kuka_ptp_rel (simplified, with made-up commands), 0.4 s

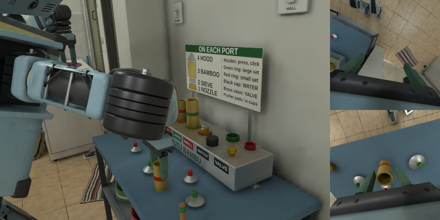R joints 96 83 -94 134 -108 77 -112, 325 -359 62, 0 -2 -100, 24 97 -1, 54. L joints 141 66 -85 124 -65 108 -117, 362 300 347, 0 1 -100, 0 100 1, 110. Torso joints 424. Base. Camera -90 -898 463, 61 73 -30, 75 -66 -7

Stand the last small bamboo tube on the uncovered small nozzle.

R: PTP_REL {A1 0.01, A2 0.14, A3 0.03, A4 -0.08, A5 0.21, A6 -0.10, A7 -0.26}
R: GRIP(13.8)
